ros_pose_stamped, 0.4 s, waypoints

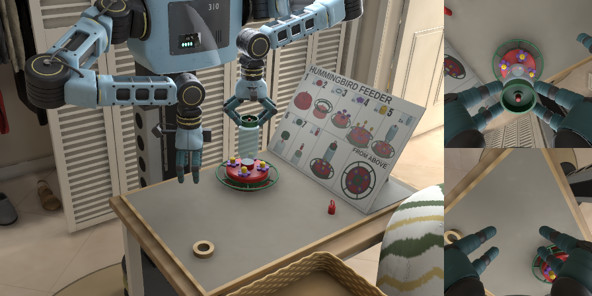R 340 -169 108, 0 0 -100, -81 58 0, 62, tips 19 -39 122, 19 39 122, -19 39 122, -19 -39 122. L 318 29 185, 0 0 -100, -54 -84 0, 40, tips 19 29 113, 19 -28 113, -19 -28 112, -19 28 113. Base. Camera 1225 -672 711, -73 50 -46, 55 83 1
right_pose: {position: {x: 0.3399, y: -0.1693, z: 0.1077}, orientation: {x: 0.456, y: -0.890, z: 0.000, w: 0.002}}
right_gripper: {position: 0.0617}
right_thumb: {thumb_x: 0.0186, thumb_y: -0.0392, thumb_z: 0.1222}
right_index: {index_x: 0.0186, index_y: 0.0388, index_z: 0.1219}
right_middle: {middle_x: -0.0186, middle_y: 0.0390, middle_z: 0.1219}
right_ring: {ring_x: -0.0186, ring_y: -0.0390, ring_z: 0.1220}
left_pose: {position: {x: 0.3178, y: 0.0290, z: 0.1846}, orientation: {x: 0.959, y: -0.283, z: 0.001, w: 0.001}}
left_gripper: {position: 0.0401}
left_thumb: {thumb_x: 0.0186, thumb_y: 0.0286, thumb_z: 0.1128}
left_index: {index_x: 0.0186, index_y: -0.0277, index_z: 0.1127}
left_middle: {middle_x: -0.0186, middle_y: -0.0281, middle_z: 0.1124}
left_ring: {ring_x: -0.0186, ring_y: 0.0281, ring_z: 0.1127}
base: {forward: 0.0000, left: 0.0000, turn_left: 0.000}

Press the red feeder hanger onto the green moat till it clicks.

right_gripper: {position: 0.0618}
right_thumb: {thumb_x: 0.0186, thumb_y: -0.0397, thumb_z: 0.1226}
right_index: {index_x: 0.0186, index_y: 0.0388, index_z: 0.1218}
right_middle: {middle_x: -0.0186, middle_y: 0.0391, middle_z: 0.1218}
right_ring: {ring_x: -0.0186, ring_y: -0.0397, ring_z: 0.1222}
left_pose: {position: {x: 0.3169, y: 0.0287, z: 0.2070}, orientation: {x: 0.959, y: -0.283, z: 0.001, w: 0.001}}
left_gripper: {position: 0.0397}
left_thumb: {thumb_x: 0.0186, thumb_y: 0.0285, thumb_z: 0.1127}
left_index: {index_x: 0.0186, index_y: -0.0275, index_z: 0.1126}
left_middle: {middle_x: -0.0186, middle_y: -0.0287, middle_z: 0.1123}
left_ring: {ring_x: -0.0186, ring_y: 0.0285, ring_z: 0.1129}
base: {forward: -0.0001, left: 0.0000, turn_left: 0.000}
